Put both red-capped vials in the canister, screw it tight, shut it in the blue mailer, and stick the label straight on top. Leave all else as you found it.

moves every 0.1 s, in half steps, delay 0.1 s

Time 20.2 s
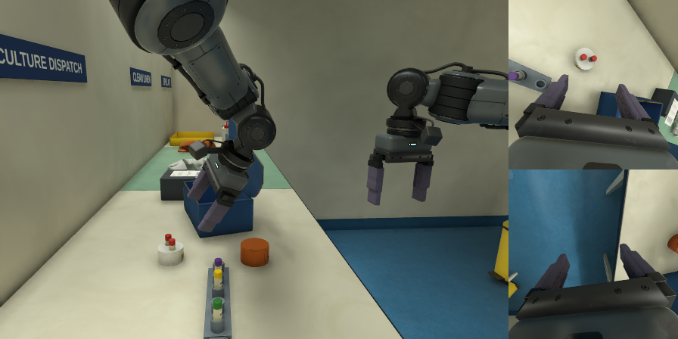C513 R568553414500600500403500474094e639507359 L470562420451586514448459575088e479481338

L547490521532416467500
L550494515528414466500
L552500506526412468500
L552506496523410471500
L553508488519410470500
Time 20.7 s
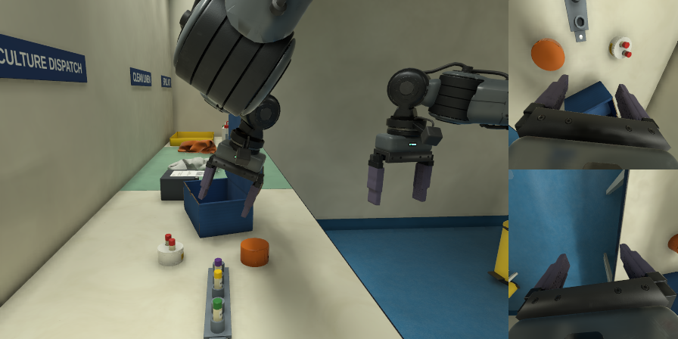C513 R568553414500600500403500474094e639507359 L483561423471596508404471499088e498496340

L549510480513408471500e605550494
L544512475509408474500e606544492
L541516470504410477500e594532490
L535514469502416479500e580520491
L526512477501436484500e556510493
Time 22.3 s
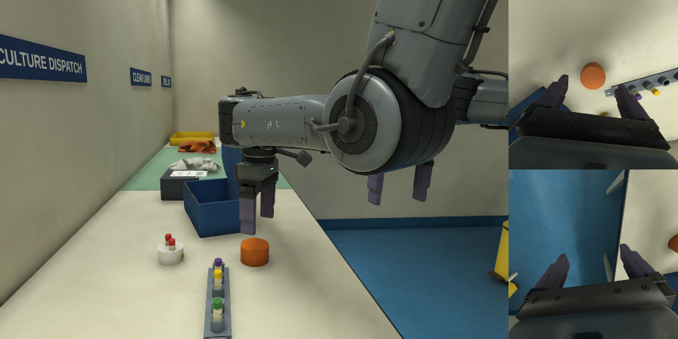C513 R568553414500600500403500474094e639508359 L499569414500600500460500408078e527507336

L493556505
L494558503
L498552500
L500538500
L500524500502500500460
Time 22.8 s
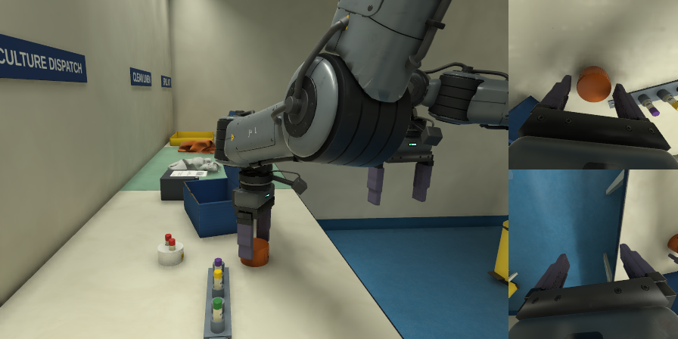C513 R568553414500600500403500474094e639508359 L497583415500600499460500408078e516505335

L498512500502500500460
L500504500500502500460
hold
hold
L500500500500500500460
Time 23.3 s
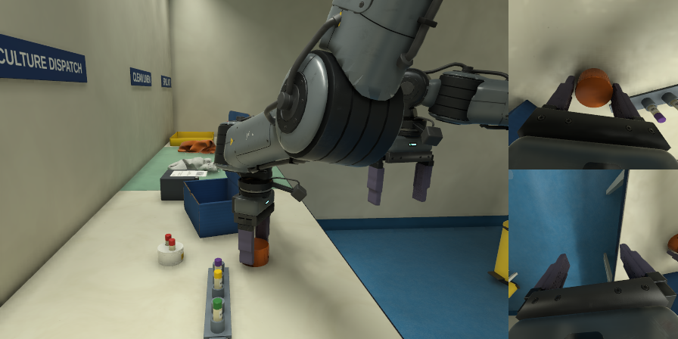C513 R568553414500600500403500474094e639508359 L497584415500600500460500408058e516505335

L500500500500498500490
L500500500500498500490
L500496500500500500490
L500484500
L498466498500498500500
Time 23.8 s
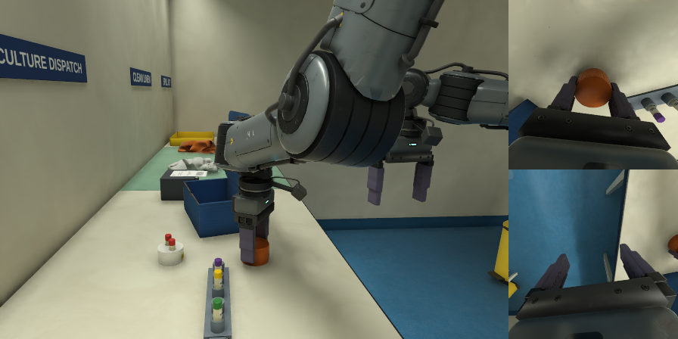C513 R568553414500600500403500474094e639508359 L497583415500600500460500408057e516505334

L485444497500486500500
L464432493500466500500
L430436485498438500500
L400450477498414500500
L383464474500402500500
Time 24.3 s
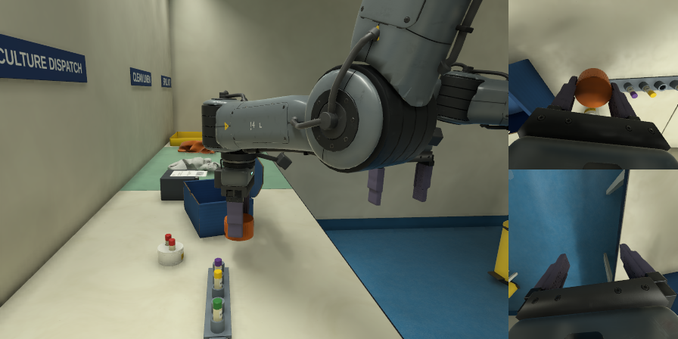C513 R568553414500600500403500474094e639508359 L483567412501600500504500400057e524506337

L377476473500398502500
L377490473498398502500
L383500474498404502500e439480510
L409504481500428502500
L441504489500454502500
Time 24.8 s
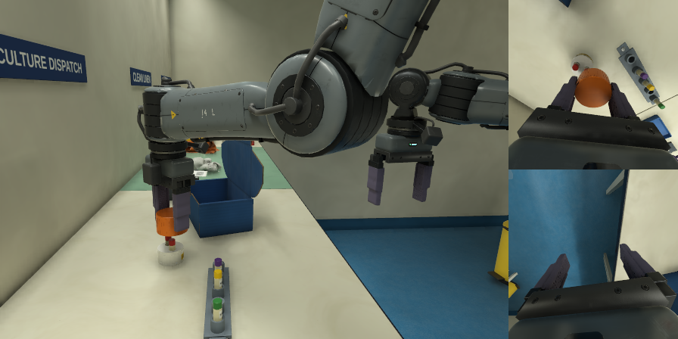C513 R567553414500600500403500474094e639508359 L452564405501600500579500439057e511502339

L473506495500476502500
L490502500500490502500
L498500500
hold
hold
L503504507
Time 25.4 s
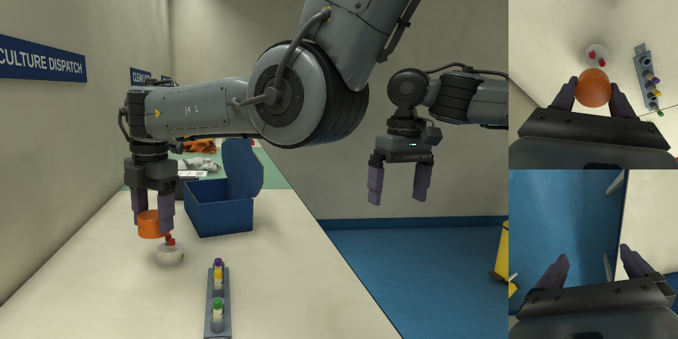C513 R568553414500600500403500474094e639508359 L449565404500600500586500448057e509502339

L509508515
L516512528
L519520535
L516528531
L512532522
